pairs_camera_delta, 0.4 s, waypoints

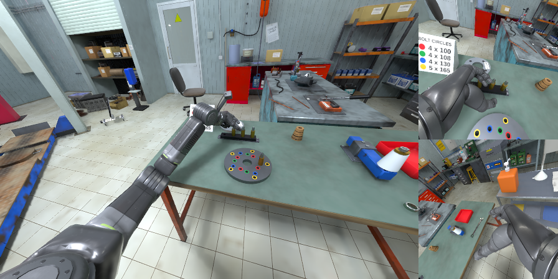R 519 98 -50, 2 -4 100, 99 12 -2, 96, tips 15 -12 123, 21 106 124, 4 106 125, -13 107 122, -28 104 102. L 136 -65 667, 77 49 41, 8 56 -83, 39, tips 15 -19 124, 24 -74 125, 7 -74 125, -10 -40 66, -21 -39 59. Base. Head 29 29. Camera 465, -6 -81 -58

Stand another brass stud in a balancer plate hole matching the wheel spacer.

R: position x=+0 y=+0 z=+0 rotation rx=+0.1 ry=+0.0 rz=+0.0 | L: position x=-31 y=-7 z=+80 rotation rx=+0.8 ry=+1.7 rz=+0.2 thumb thumb_x=+0 thumb_y=+0 thumb_z=+0 index index_x=+0 index_y=+0 index_z=+0 middle middle_x=+0 middle_y=+1 middle_z=+0 ring ring_x=+0 ring_y=+0 ring_z=+0 little little_x=+0 little_y=+0 little_z=+0
